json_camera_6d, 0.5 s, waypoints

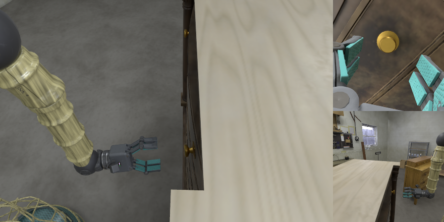R -37 146 752, 99 -11 -1, 10 86 50, 84. Camera 772, -6 -59 -81
{"arm": {"position": [-0.037, 0.146, 0.752], "rotation": [0.046, 0.497, -0.867, 0.097, 0.861, 0.499], "gripper": 0.084}}

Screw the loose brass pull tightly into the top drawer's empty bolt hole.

{"arm": {"position": [-0.048, 0.145, 0.752], "rotation": [0.040, 0.496, -0.867, 0.098, 0.862, 0.498], "gripper": 0.084}}
